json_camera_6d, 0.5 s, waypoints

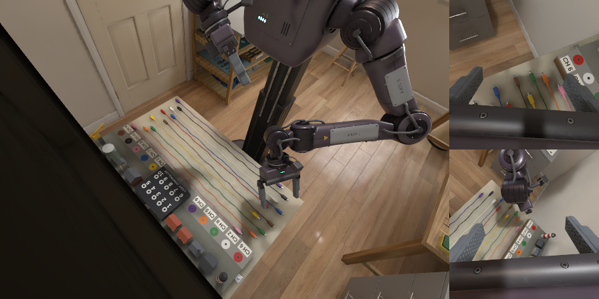R 46 -184 545, 49 80 34, 1 39 -92, 110. L 182 163 696, 14 94 31, -94 22 -26, 110. Base. Camera 1661, 10 -54 -84
{"right": {"position": [0.046, -0.184, 0.545], "rotation": [0.874, -0.450, -0.185, 0.005, 0.388, -0.922], "gripper": 0.110}, "left": {"position": [0.182, 0.163, 0.696], "rotation": [0.310, 0.254, -0.916, -0.941, 0.219, -0.257], "gripper": 0.110}, "base": [0.000, 0.000, 0.000]}

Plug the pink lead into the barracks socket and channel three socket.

{"right": {"position": [-0.008, -0.141, 0.553], "rotation": [0.738, -0.276, -0.616, -0.533, 0.323, -0.782], "gripper": 0.110}, "left": {"position": [0.182, 0.163, 0.696], "rotation": [0.309, 0.254, -0.916, -0.941, 0.219, -0.257], "gripper": 0.110}, "base": [0.000, 0.000, 0.000]}
